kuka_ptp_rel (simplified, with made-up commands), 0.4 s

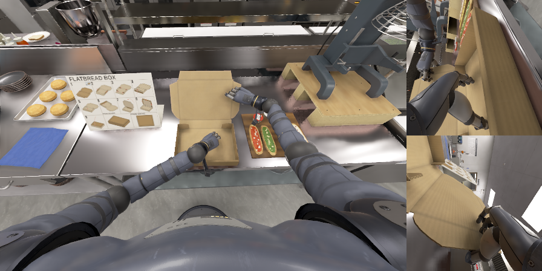R joints 41 22 -21 40 124 -56 -149, 730 -208 134, 83 34 -45, -9 87 49, 32, tips 15 14 107, 16 79 107, 6 44 74, -10 41 66, -22 39 60. L joints 23 13 -64 94 -6 -52 -5, 490 -55 16, 55 20 -81, -39 92 -3, 96, tips 15 10 123, 20 -100 126, 4 -106 126, -13 -107 121, -28 -104 102. Torso joints 868. Base. Head -4 57. Camera 118 -6 676, 54 -4 -84, -7 -100 0

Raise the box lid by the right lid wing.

R: PTP_REL {A1 -0.10, A2 -2.52, A3 1.12, A4 -3.81, A5 -1.04, A6 8.10, A7 4.41}
R: GRIP(29.9)
R: SET_thumb({thumb_x 1.1, thumb_y 0.8, thumb_z -0.6})
L: PTP_REL {A1 0.02, A2 -0.09, A3 -0.02, A4 -0.07, A5 -0.03, A6 -0.05, A7 -0.01}
L: GRIP(81.2)
L: SET_thumb({thumb_x 0.5, thumb_y -1.0, thumb_z -0.1})
